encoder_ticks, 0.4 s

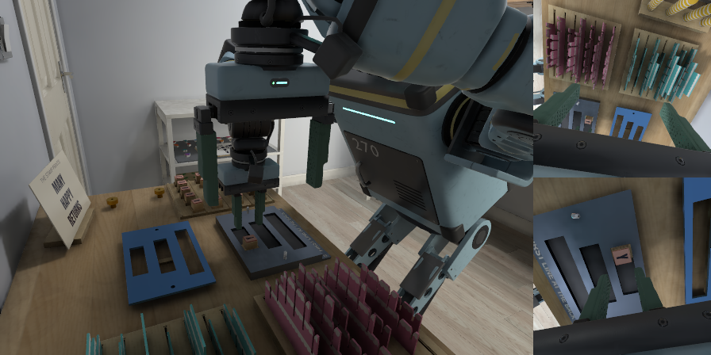R joints 138 3 -109 85 -72 74 -10, 499 42 57, 0 1 -100, 100 -6 0, 34. L joints 142 37 -86 69 99 -111 121, 596 295 255, 0 1 -100, 100 -5 0, 110. Torso joints 330. Base. Camera 752 587 398, -44 -82 -38, -89 46 3
3621,2087,812,3013,1232,2892,1929,34,3661,2471,1074,2836,3173,787,3428,110,330,0,0,2048

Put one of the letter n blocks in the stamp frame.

3674,2265,771,3224,1215,2861,1946,34,3661,2471,1075,2837,3173,787,3429,110,330,0,0,2048
